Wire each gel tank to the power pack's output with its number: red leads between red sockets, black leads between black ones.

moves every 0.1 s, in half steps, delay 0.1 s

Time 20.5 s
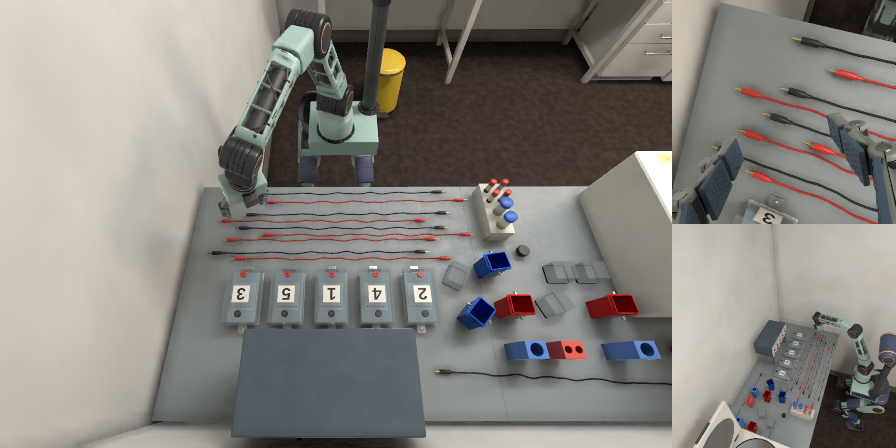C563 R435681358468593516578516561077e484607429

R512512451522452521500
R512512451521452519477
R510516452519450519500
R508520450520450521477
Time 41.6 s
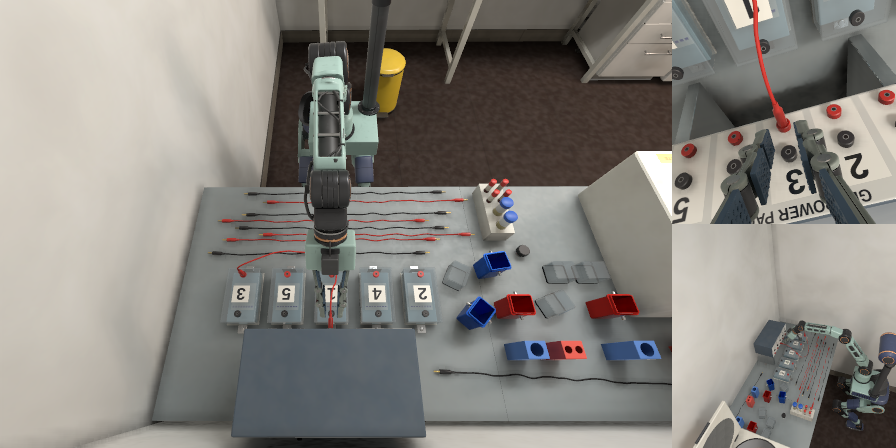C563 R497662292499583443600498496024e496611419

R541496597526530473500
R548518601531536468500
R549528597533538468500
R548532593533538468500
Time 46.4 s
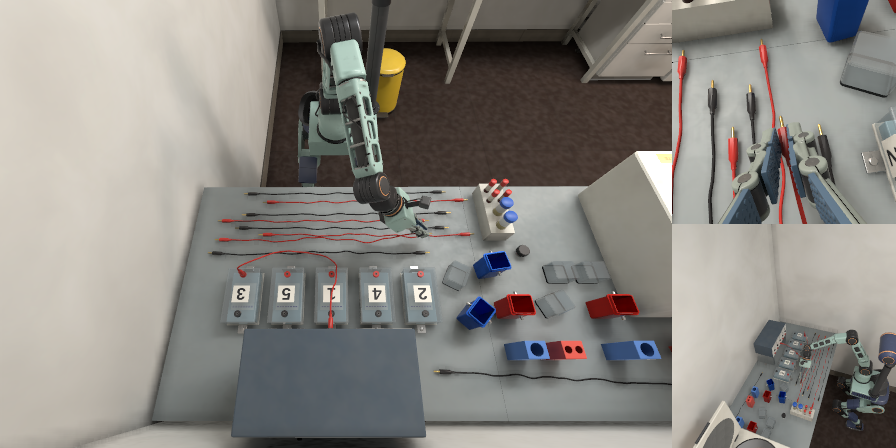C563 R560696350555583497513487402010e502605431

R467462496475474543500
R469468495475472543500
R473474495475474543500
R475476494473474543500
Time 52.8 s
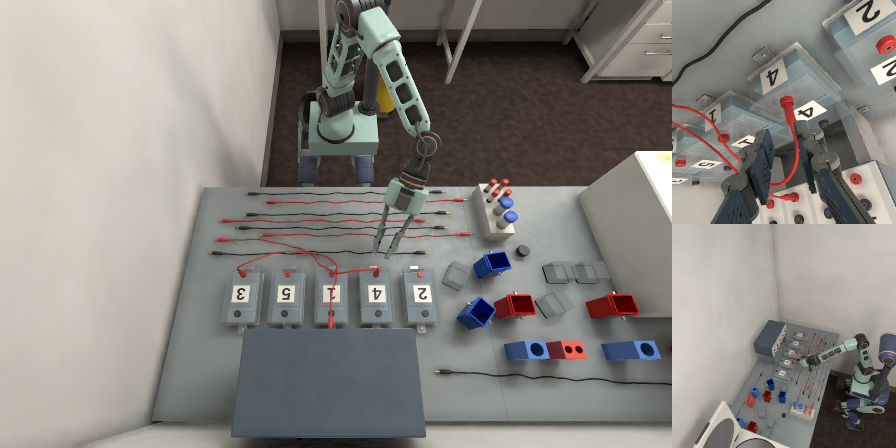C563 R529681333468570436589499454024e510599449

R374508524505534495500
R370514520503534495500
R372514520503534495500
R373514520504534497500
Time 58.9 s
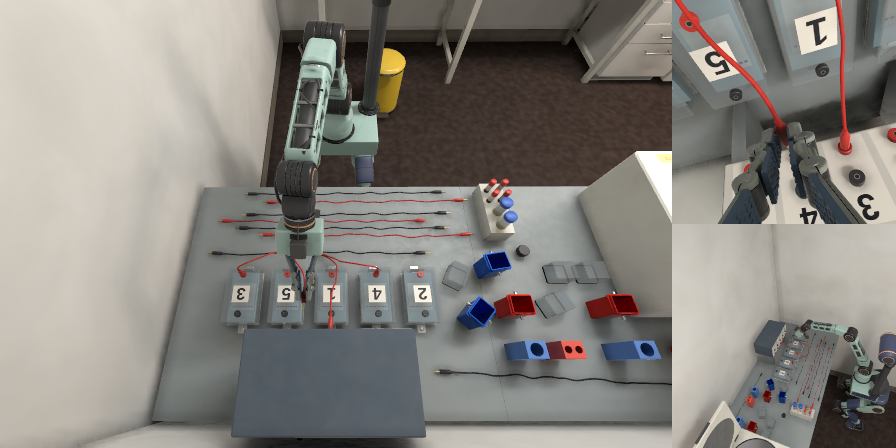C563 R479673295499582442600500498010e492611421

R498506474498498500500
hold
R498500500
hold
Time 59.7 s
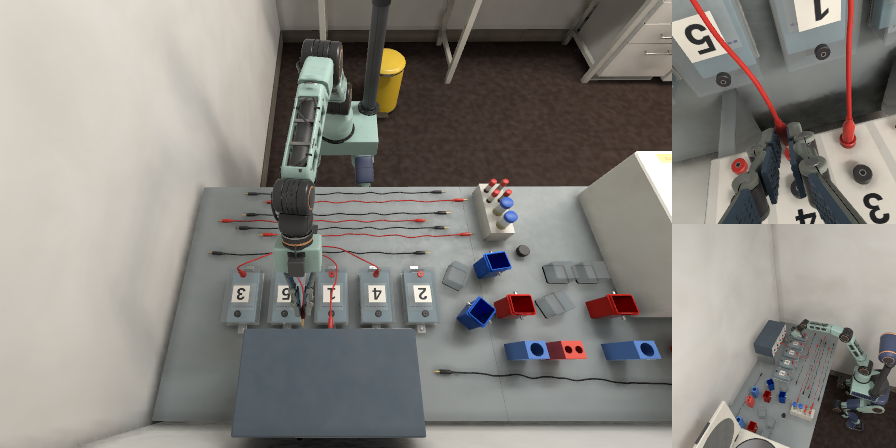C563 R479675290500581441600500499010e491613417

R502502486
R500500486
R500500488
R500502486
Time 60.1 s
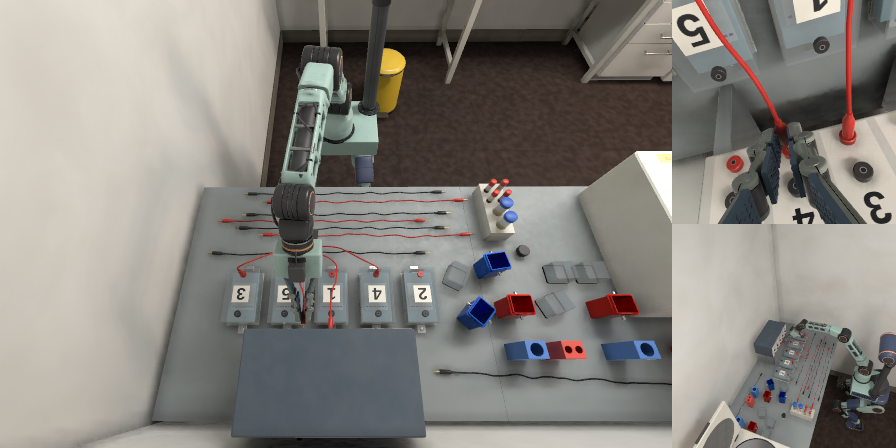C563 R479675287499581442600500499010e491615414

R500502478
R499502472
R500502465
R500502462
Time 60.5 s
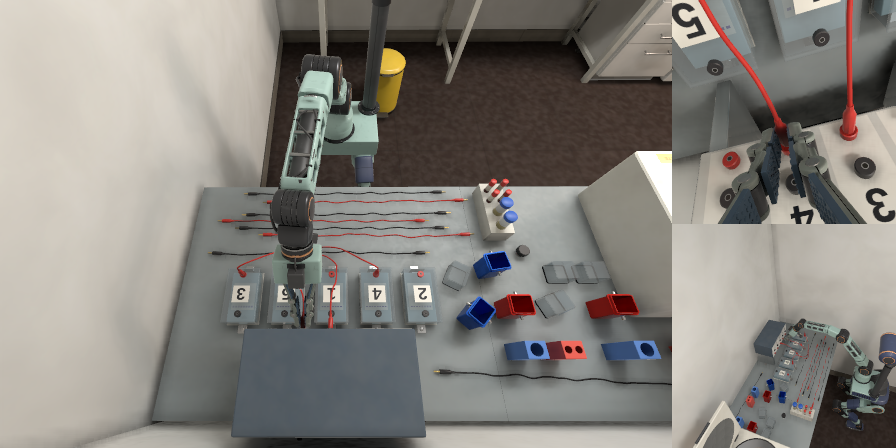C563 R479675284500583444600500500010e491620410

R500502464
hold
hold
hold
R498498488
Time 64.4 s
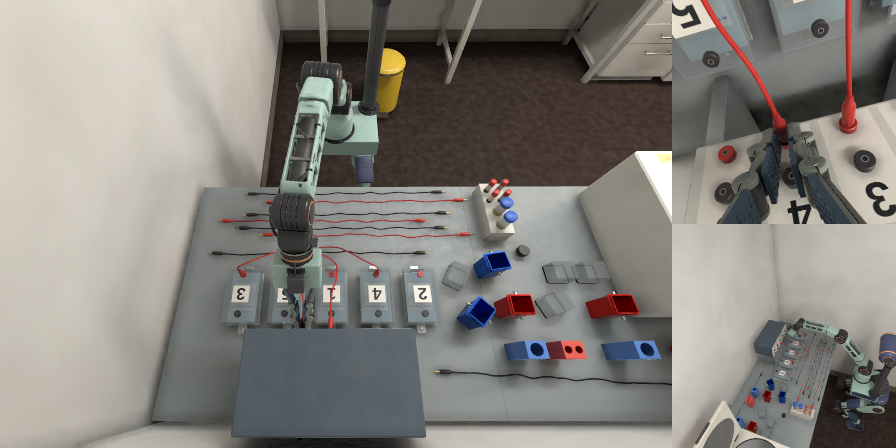C563 R479675282499581442600501500010e491620409

hold
R499504504
hold
hold
R499504504502500500514
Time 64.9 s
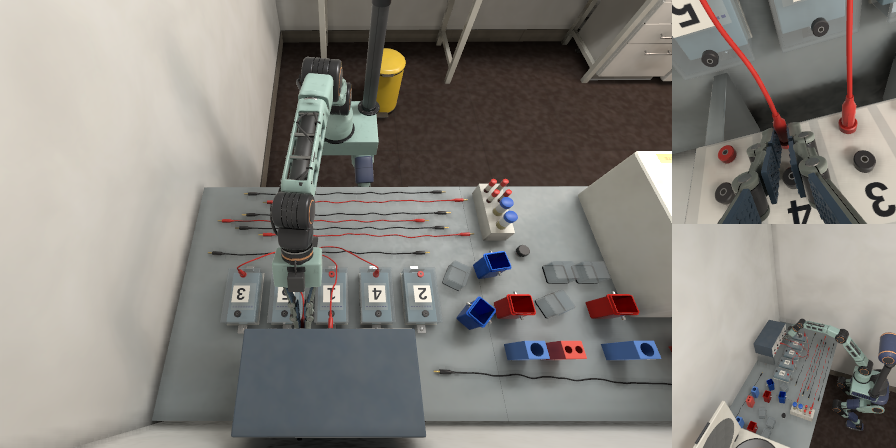C563 R479675282499581441600501500010e491619410

hold
hold
hold
hold
hold
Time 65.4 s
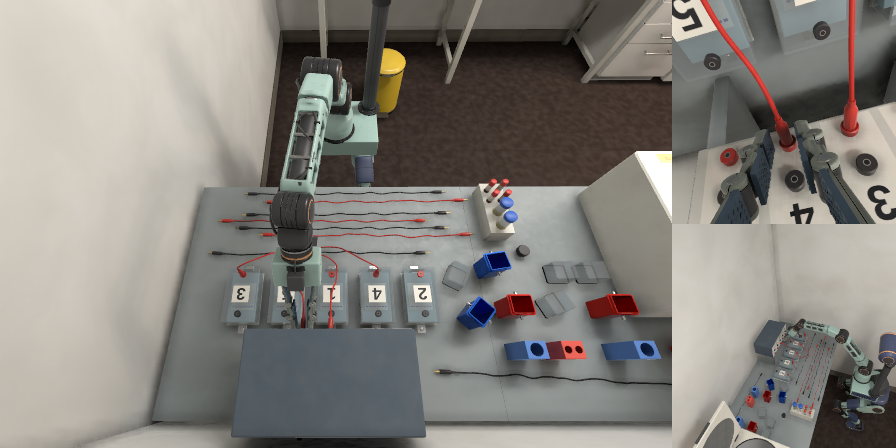C563 R479675283499581442600500500024e491619411

R502474514
R503446532500502500500
R507426556503506495500
R516430570509510490500
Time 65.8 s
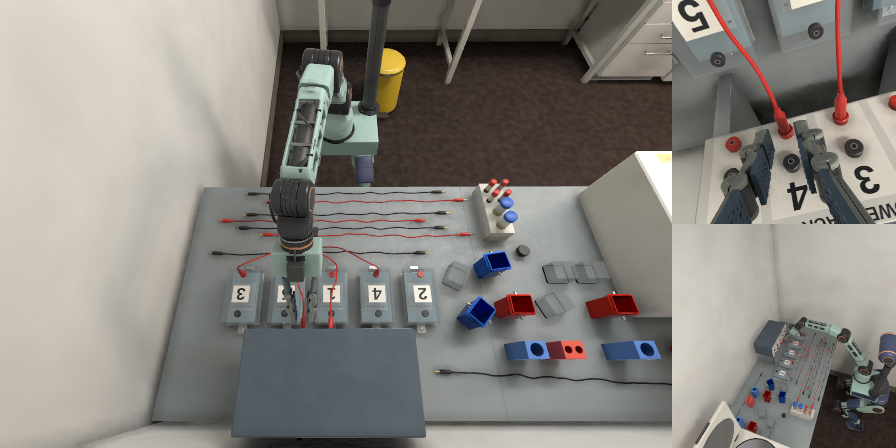C563 R480666289499582442600499498024e492614417

R533460588517520483500
R552494601528532473500
R558518602533536468500
R558526600535538468500
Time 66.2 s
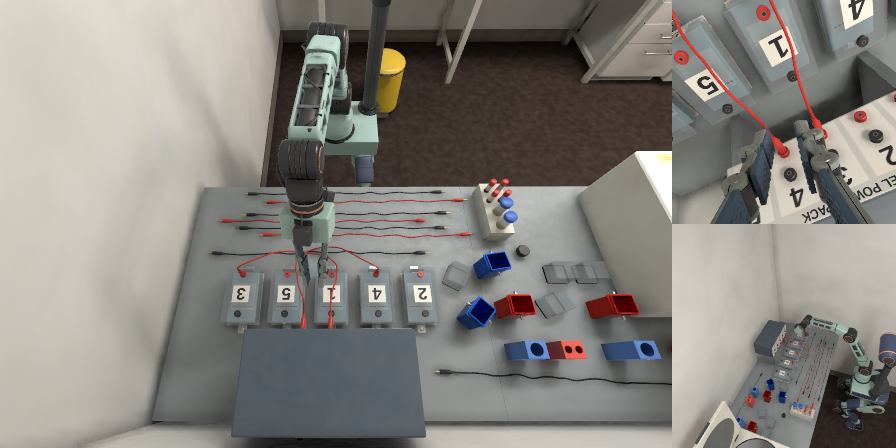C563 R489662309504590456596484476024e495607427

R557528596535538466500
R559528595535538466500
R559528593535538466500
R562528587533538468503
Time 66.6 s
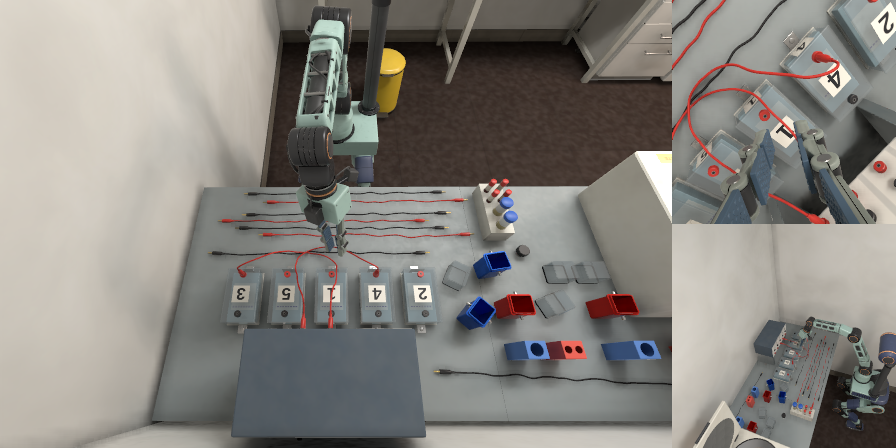C563 R501668330518595475579471446024e497603434

R566532576533538468500
R572534563535538466500
R578536541535538466500
R583538522533538466500
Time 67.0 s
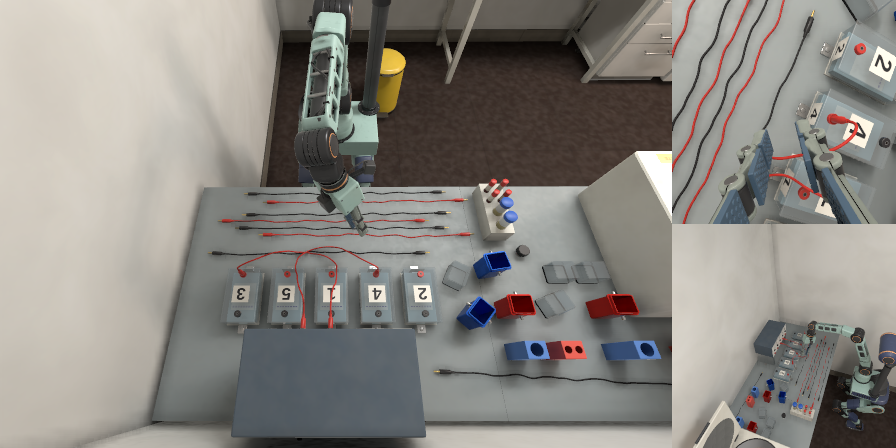C563 R517675343537593490551471419027e498602437

R591542501533536466500
R595546484533536468500
R597554475531536468500
R593562476529536469500
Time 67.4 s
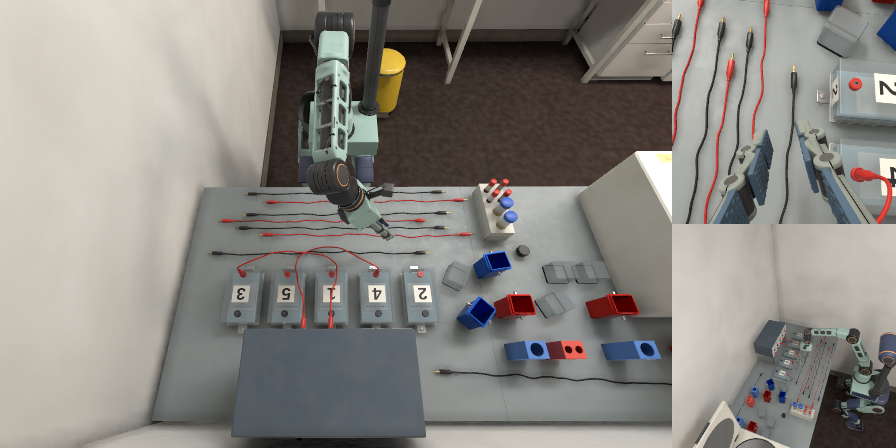C563 R537685341557582499521484403027e499607427

R576572481524530474500
R559578488517524479500
R539570493510518486500
R522556498507510491500
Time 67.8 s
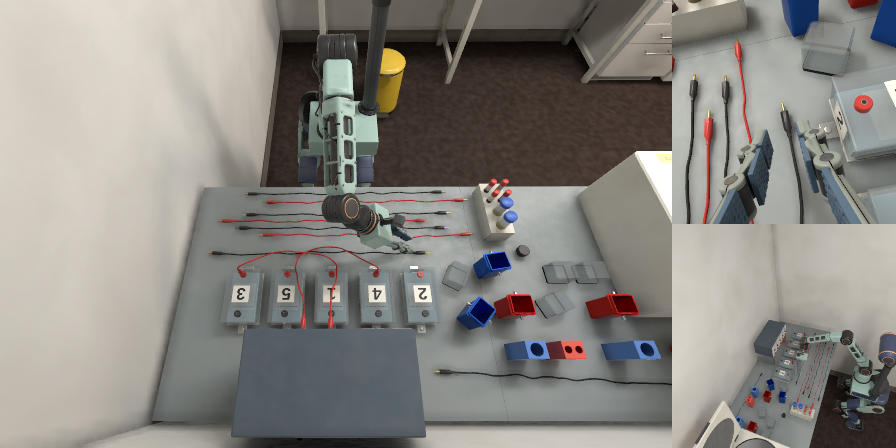C563 R551700338569572499501497400027e500612418

R510532500503504495500
R502512500
hold
hold
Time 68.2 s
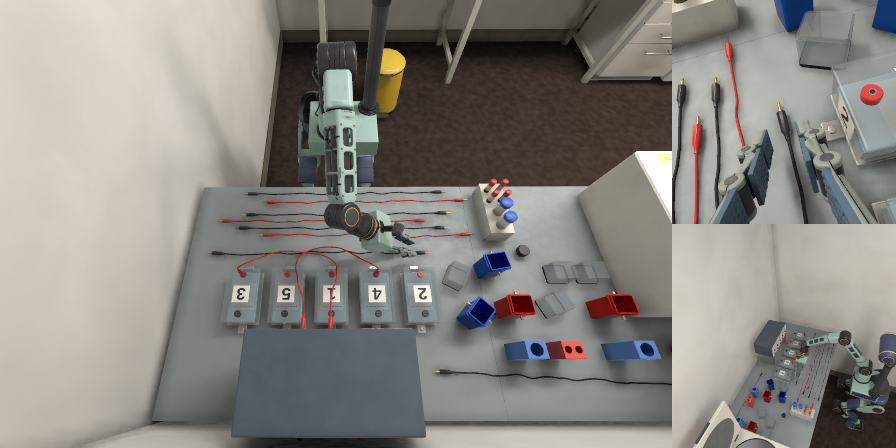C563 R552705338571571499499499400027e500613417

R532520499500492500496
R559538498500486500500
R550540497500488500500
R518522499
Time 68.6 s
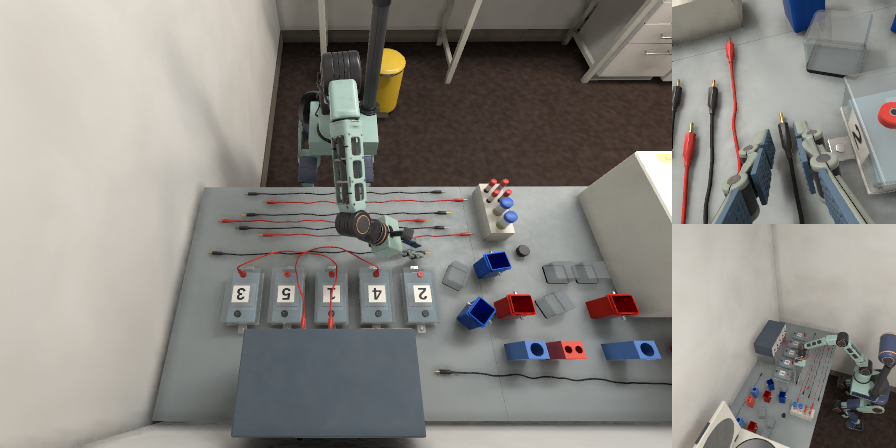C563 R560711338570571504506499400023e502618411

R504512499
R500508500
R500506500
hold
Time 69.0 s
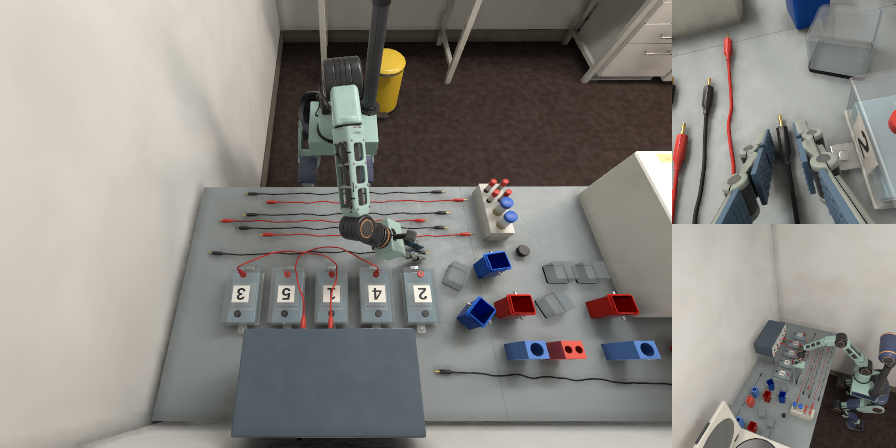C563 R561712338571571504506499400023e503619410

hold
R500504500500500502477
hold
hold
hold
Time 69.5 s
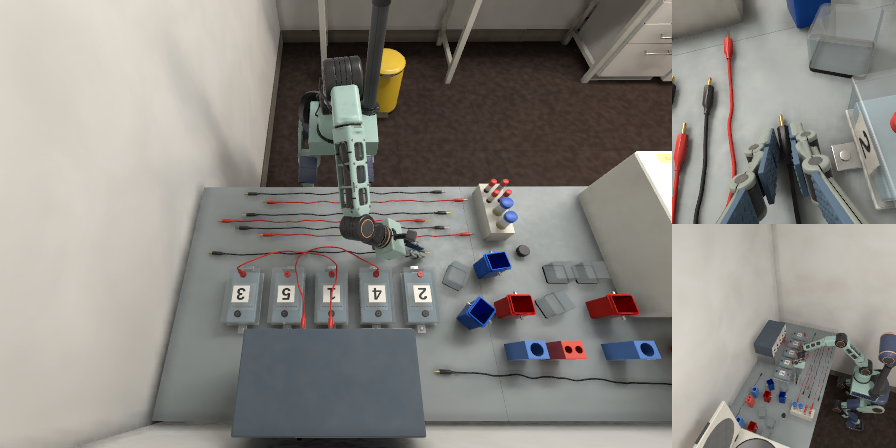C563 R561712338570571504507499400010e503619410

hold
hold
hold
hold
R486476498497498505500
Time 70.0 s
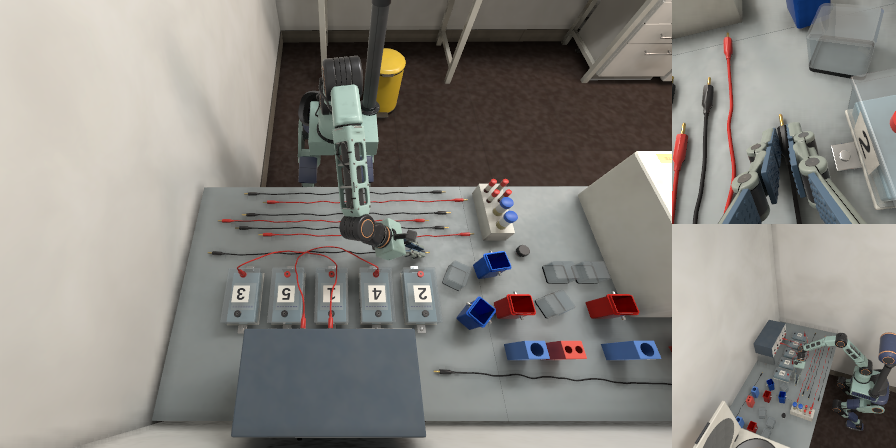C563 R561713338570571504507499400010e503619411

R473450496493496509500
R463424496489490516500
R459418495486486523500
R460424489481482530500
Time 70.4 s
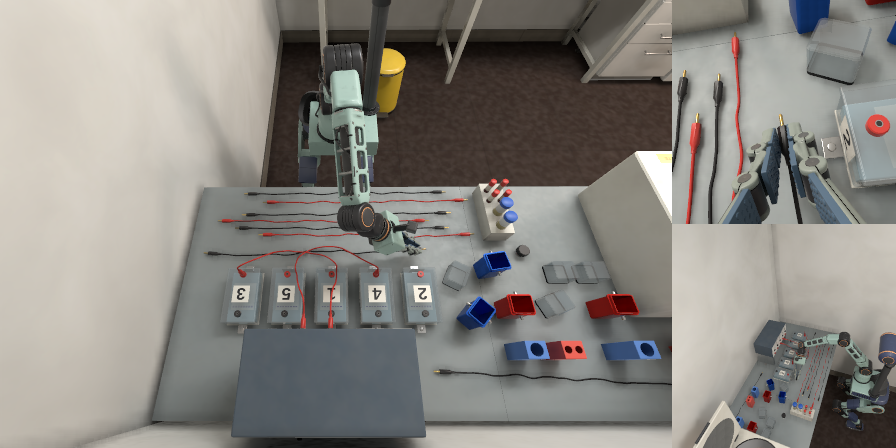C563 R554698337561579502513492401010e503613418

R466440481476476537500
R476458478473474541500
R480468477473476543500
R484474476471476544500
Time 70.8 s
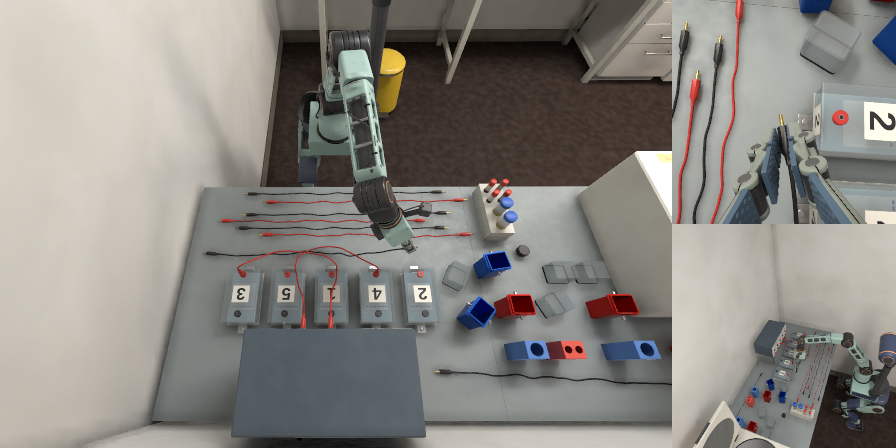C563 R547687333536593494535480408010e509610423

R484478478471474542500
R486480478471474542500
R488482478473476541500
R488486476473476543500
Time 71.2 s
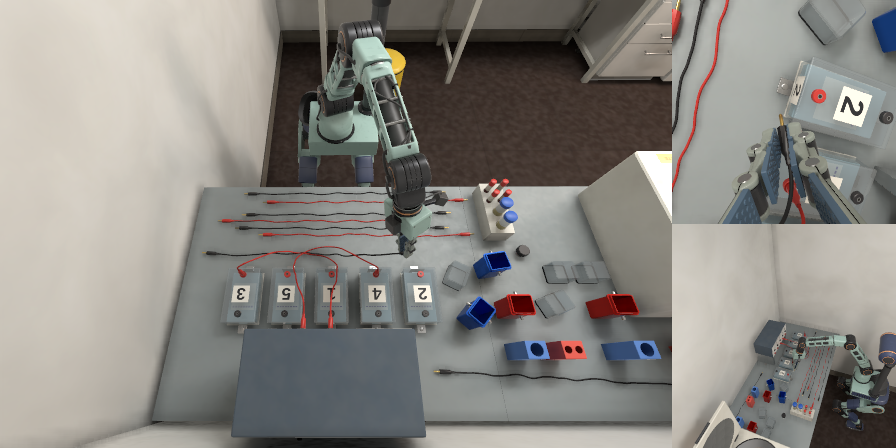C563 R544683328509597478558477422010e515608428

R488484476471474544500
R487484474471474542500
R487488472471476542500
R484492468471476544500
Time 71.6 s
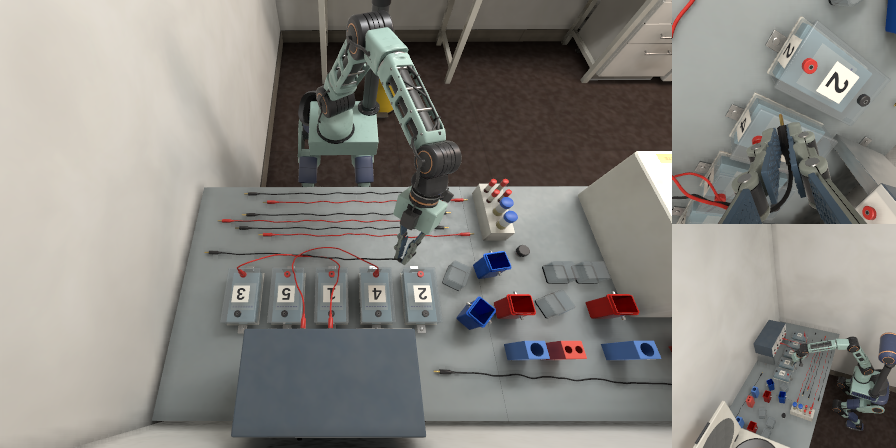C563 R542680322486589457577483439010e520606433

R481494463473474541500
R475508449476478537500
R470524440479482530500
R471538438487488520500
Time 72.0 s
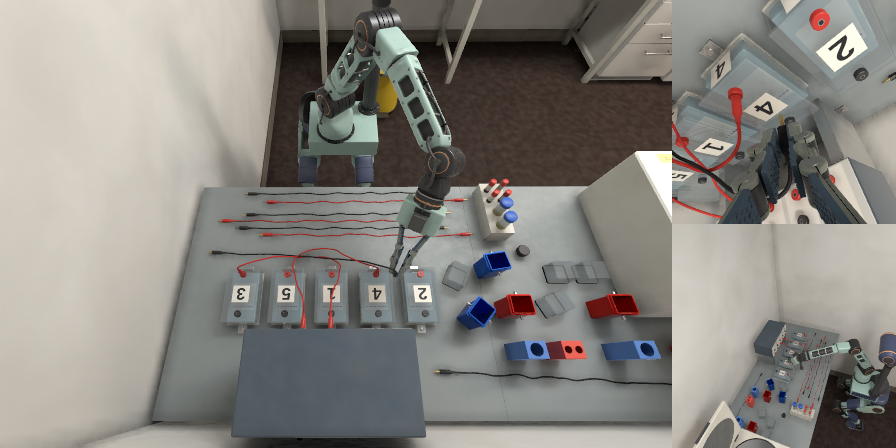C563 R537681312472573438589497455010e525608434

R472538444493494509500
R472532446496498503500
R475518449
R476510453
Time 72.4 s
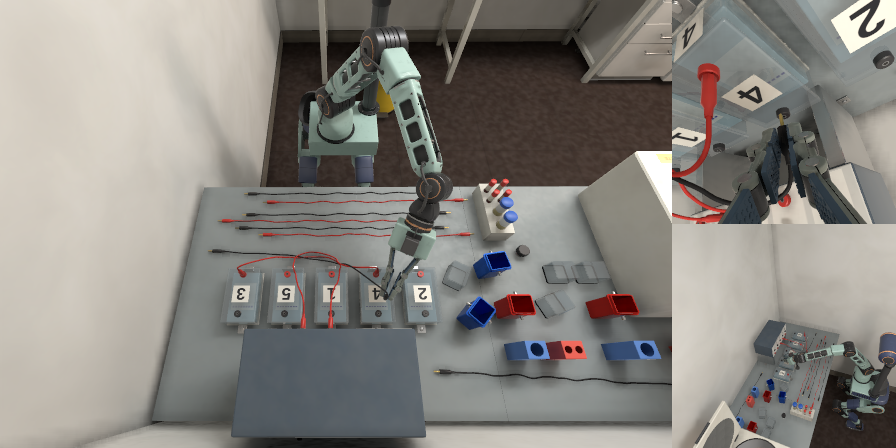C563 R531688300470570435590499457010e527613425

R481504461
R490502477
hold
R500498500
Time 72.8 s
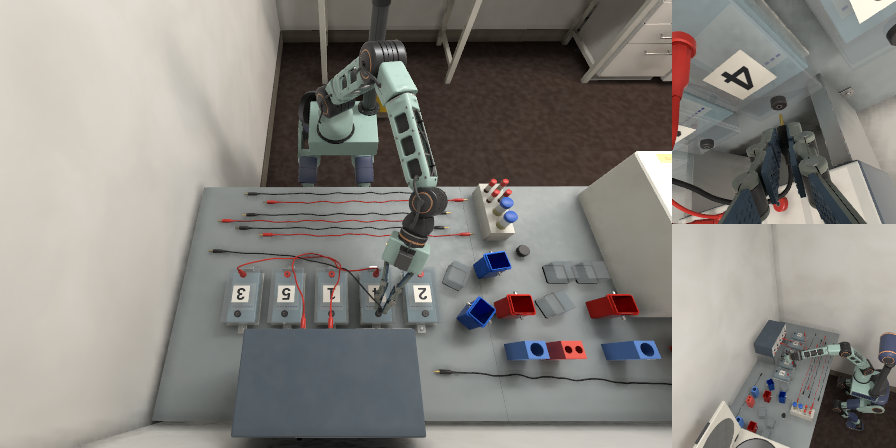C563 R528689294470570435591499457010e526616421

hold
hold
hold
hold
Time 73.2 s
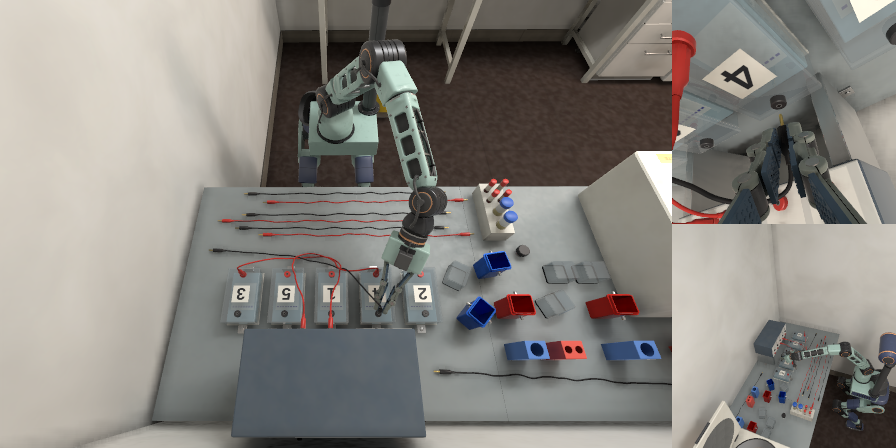C563 R528688294470570435591499458010e526616421

hold
hold
R502508500
R502516500
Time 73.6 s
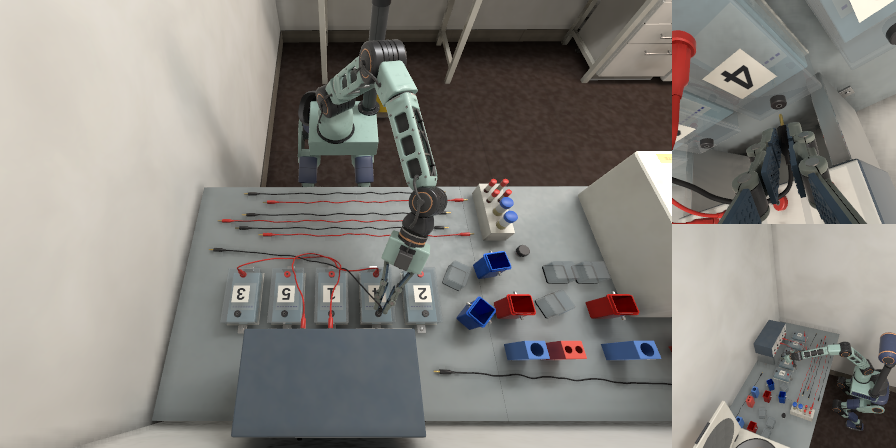C563 R529689294470570435590499457010e527616421

R502518500
R500516500
R500520502
R500528502
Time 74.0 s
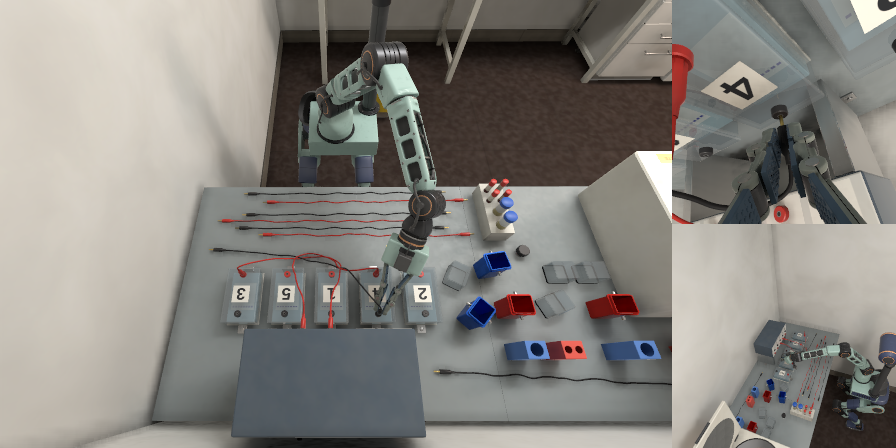C563 R529692294470570435590499457010e528617420

R500546500
R500560500
R500556502
hold
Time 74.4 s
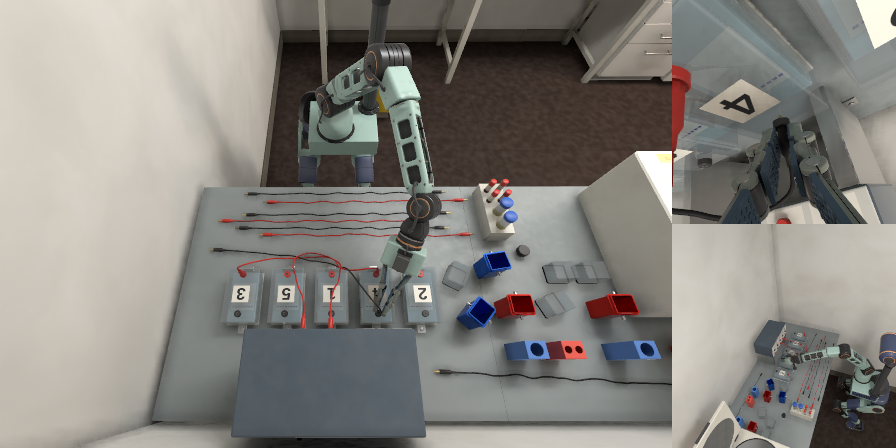C563 R529696294470567432591498458010e530618420

hold
R500524502
R500508502
R500498502
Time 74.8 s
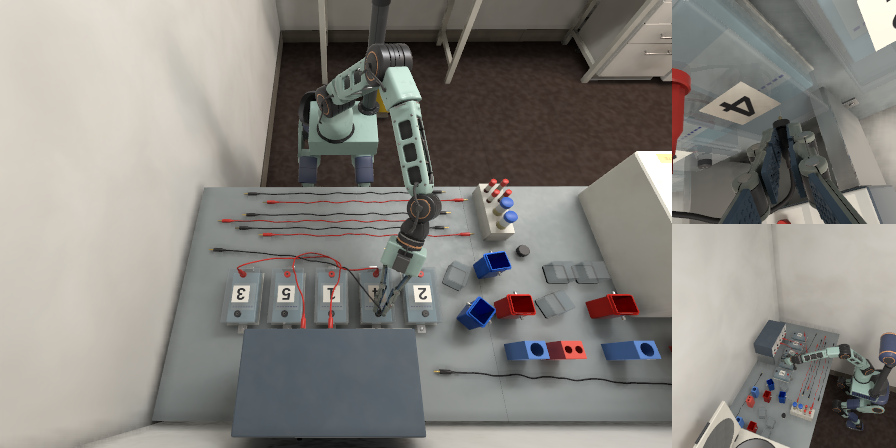C563 R529696294470569434591499458010e529618420

R500494502
R500492502
hold
hold
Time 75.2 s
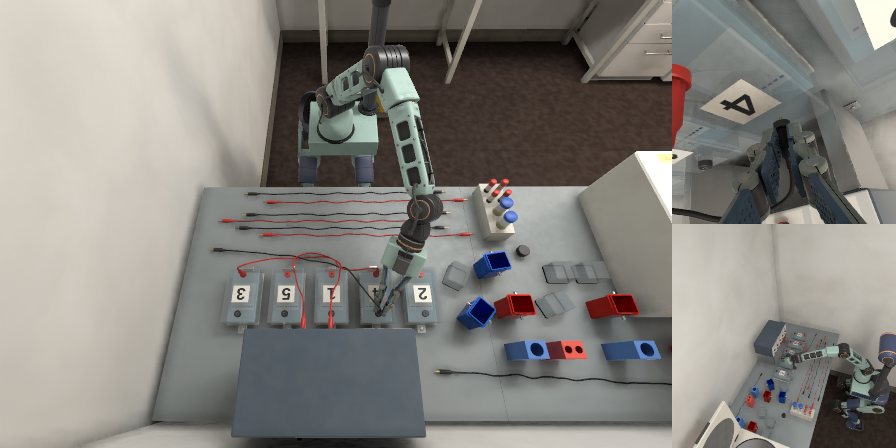C563 R529696294470570435591499458010e528618420

R500492502500500500514
hold
hold
hold
R500502500
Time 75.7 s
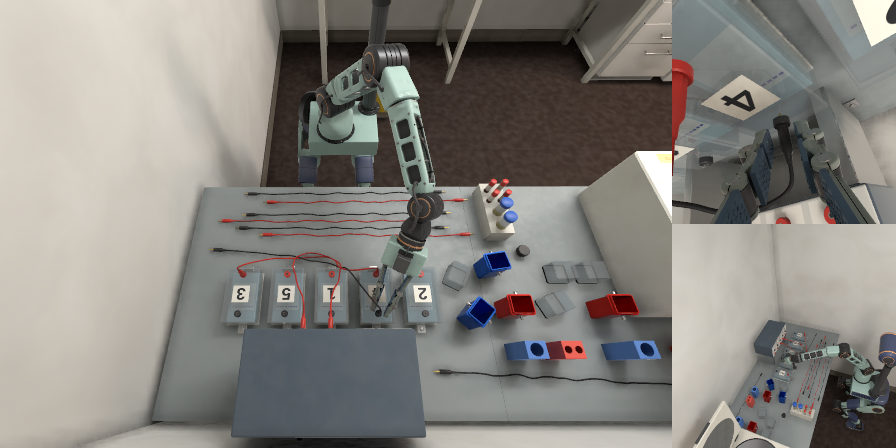C563 R529695294470570435591499458024e528617420

hold
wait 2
R507478517
R516454536
R525432553
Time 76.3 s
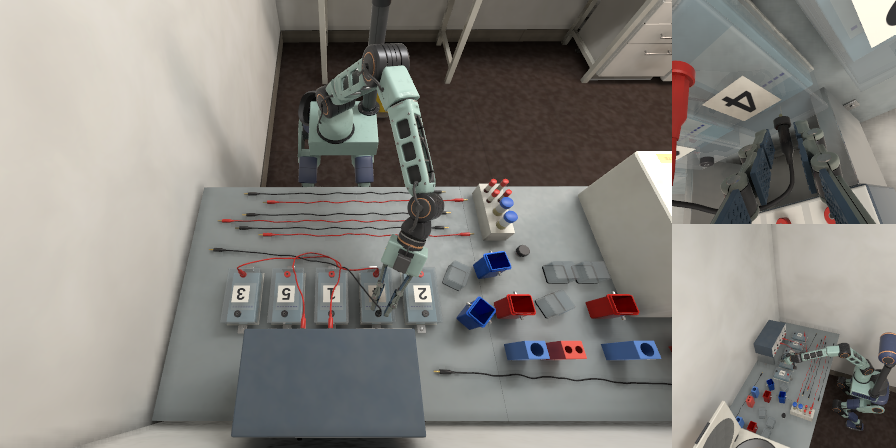C563 R530692297470570435591499458024e528614424

R527424562
R521416574500504500500
R504418583500508500500
R459450582502518498500
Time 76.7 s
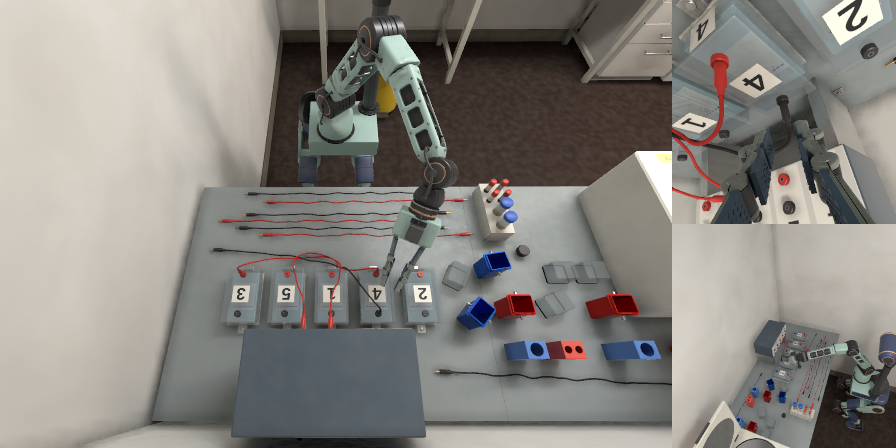C563 R535675311470570435590499456024e523605438

R413484576504528497500
R388506568505532495500
R385516564503532495503
R383518563504534497503
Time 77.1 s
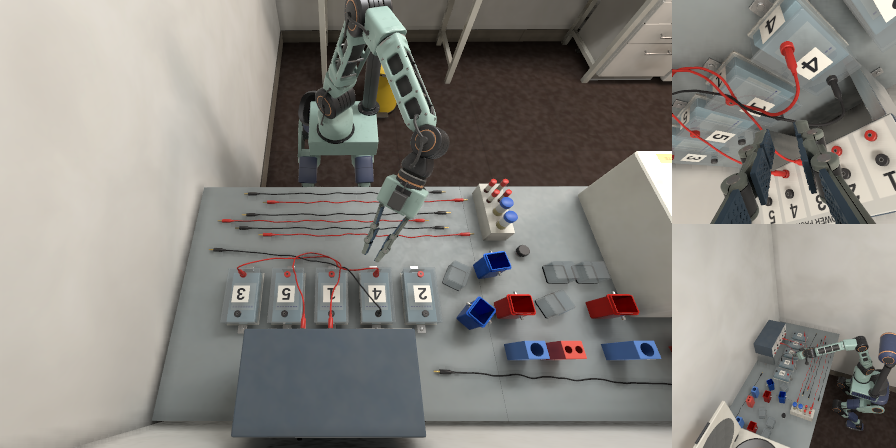C563 R517672327460572443580497440024e514600448

R383520561504534497500
R382518559503534495500
R380518555503534495500
R378520545503534495500
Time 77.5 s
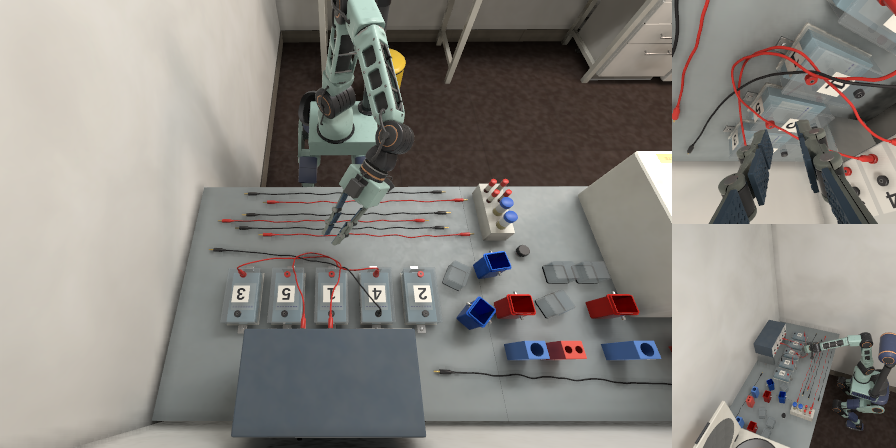C563 R491676340450574455563496423027e507597454

R374520534505534495500
R371520518504534497500
R373520505504534497500
R375520495503534495500
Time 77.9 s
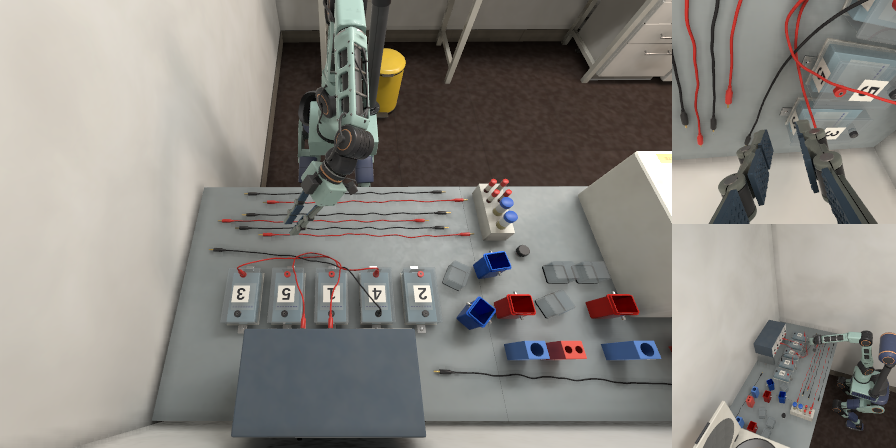C563 R464680346443577471542496409027e506599448

R372520489503532495500
R372520485502532498500
R376520485502530498500
R378528486501530496500
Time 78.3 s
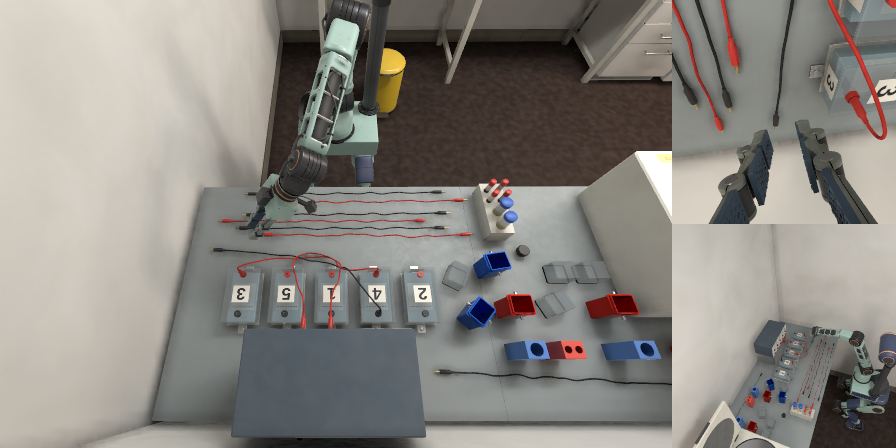C563 R436684344441580487517497402027e504606429

R385538489501530496500
R405552492500526498500
R435562497500518500500
R457562499500512500500
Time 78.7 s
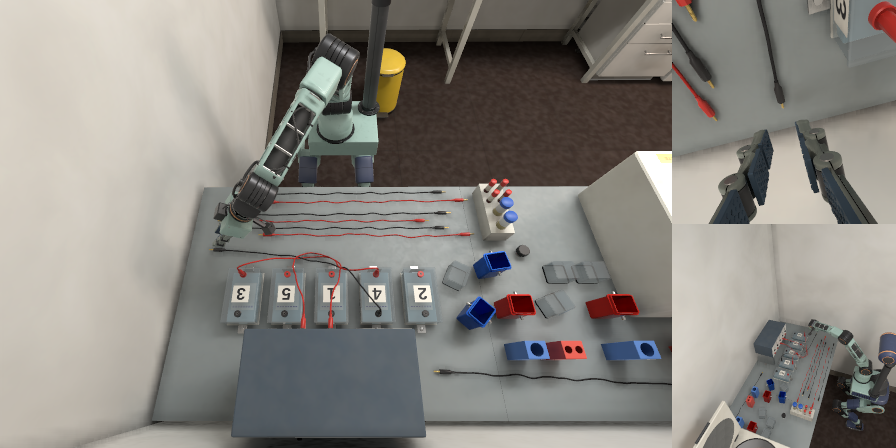C563 R413694342442582501497499400027e496616413

R476554500500508500500
R488530500
R498510500498502500500
hold
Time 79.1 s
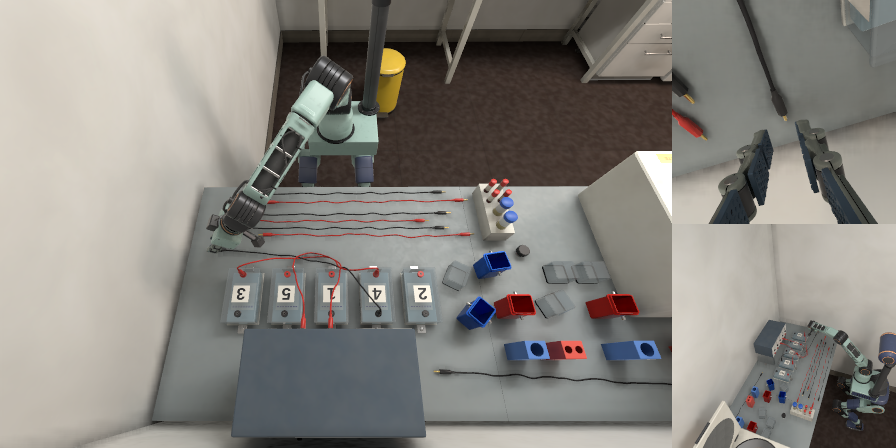C563 R408703342443582504491499400027e495620409

R502500500500500500500
R500504500500500500496
R503524495502498500500
R505544495502498502500
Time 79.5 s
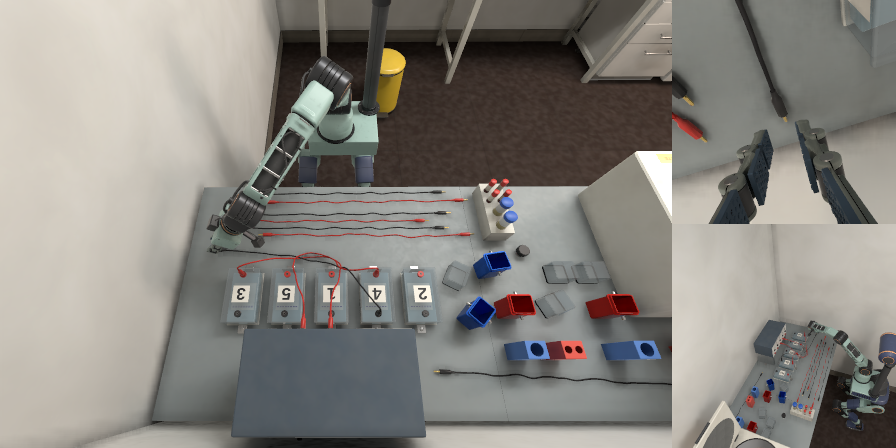C563 R408704342443582504491499400025e495621408

R505542495
R502526500
R500514500
R500508500
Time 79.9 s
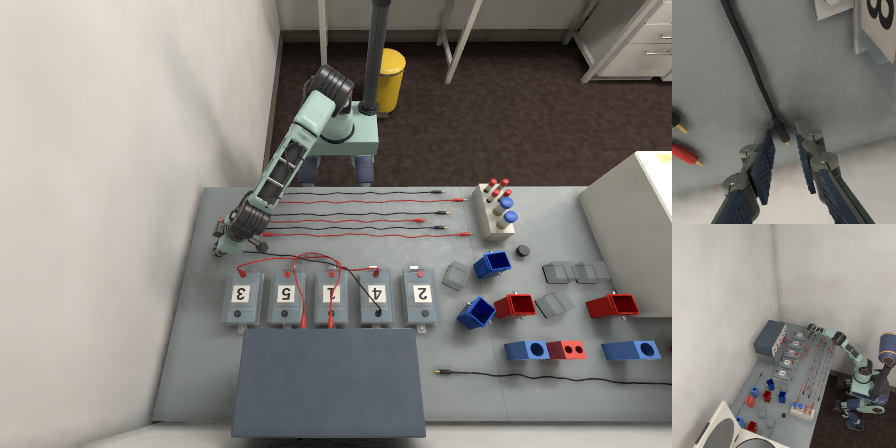C563 R409712341442581505492500400023e496623405

R500504500
hold
R500504500500500498490
R500504500500500498490
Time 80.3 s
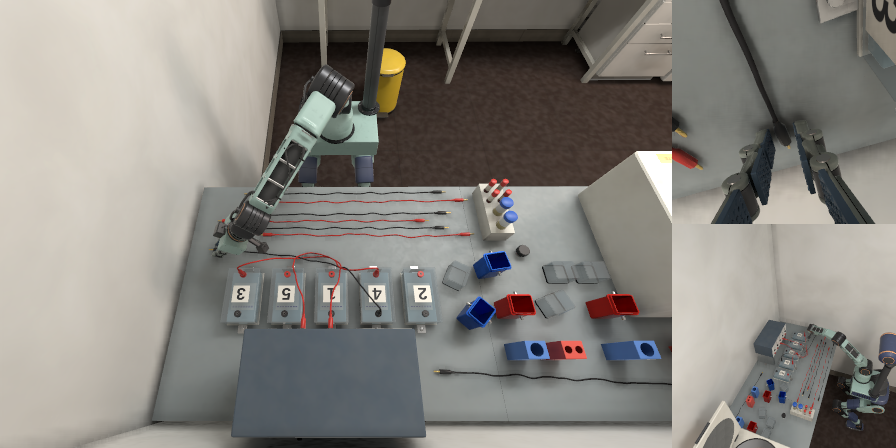C563 R409712341442581504492499400023e495623406

R500504500500500500490
R500504498500500500484
hold
hold
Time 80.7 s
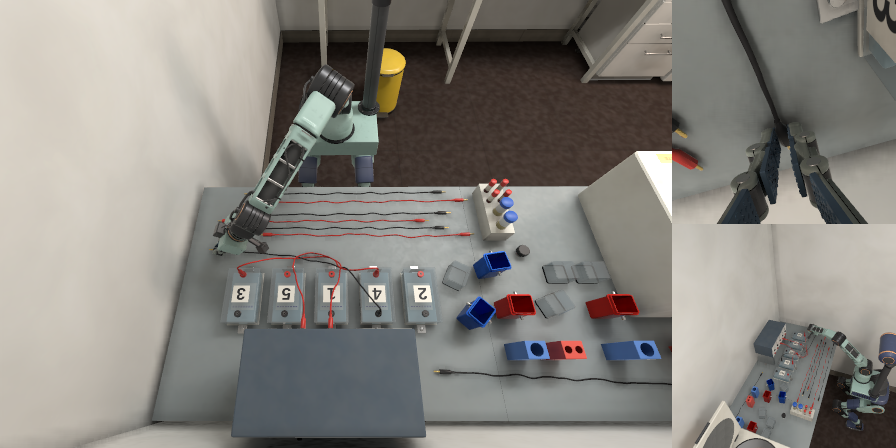C563 R409712341442582504491499400010e495623405

hold
hold
hold
hold
R514478498500494500500
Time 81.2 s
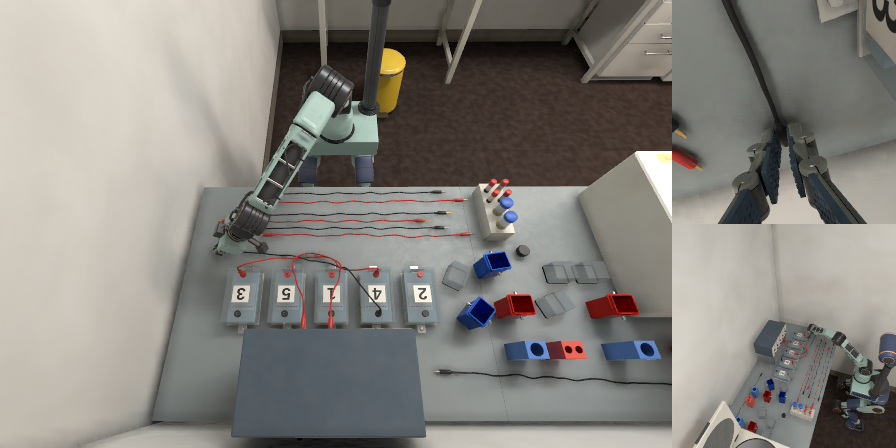C563 R409712341442582504491499400010e495623405

R528452495500488500500
R538424496500484500500
R546416494502478500500
R564412485502468500500
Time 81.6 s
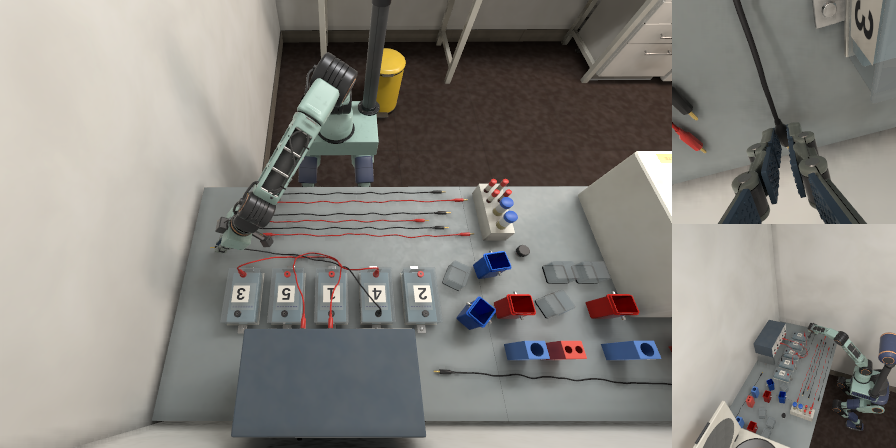C563 R415701340442581498501499400010e499615414

R578416479500456500500
R581432474500450500500
R583446474502446500500
R580456472502446500500
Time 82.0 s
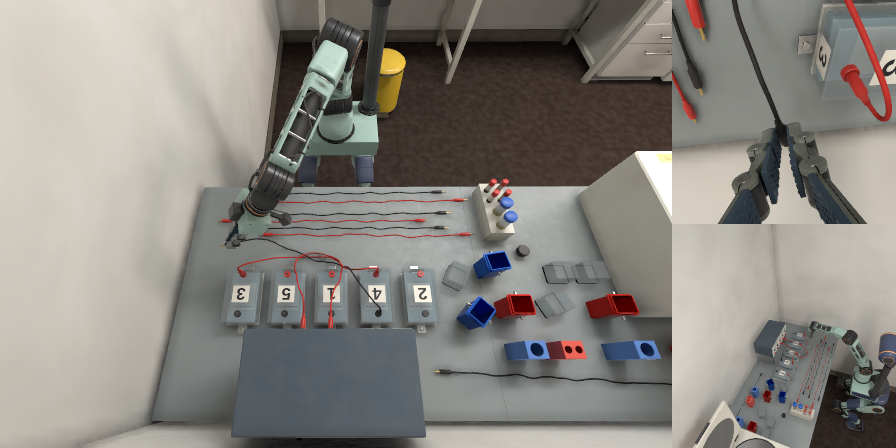C563 R432684336445581479535500406010e501605431

R578458470500446498500
R576458471500446498500
R577458473500446500500
R577460473500444500500
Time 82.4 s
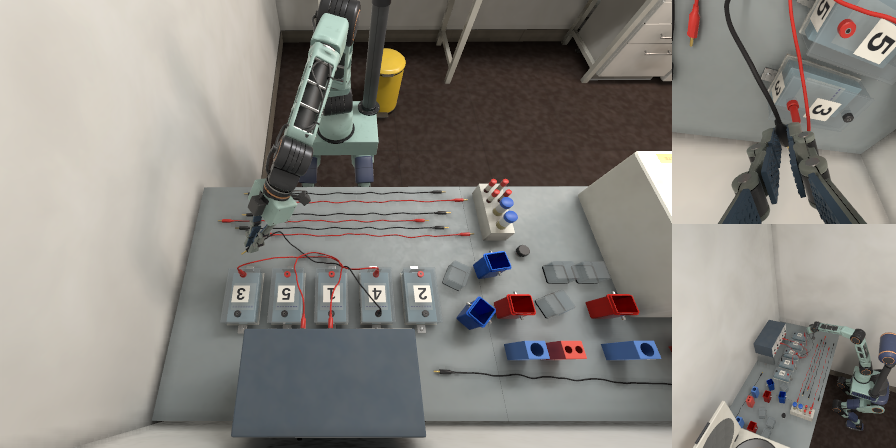C563 R449675329458581460569500428010e500600442

R577460473502446498500
R578460468502446498500
R579462462500444500500
R576466444500444500500
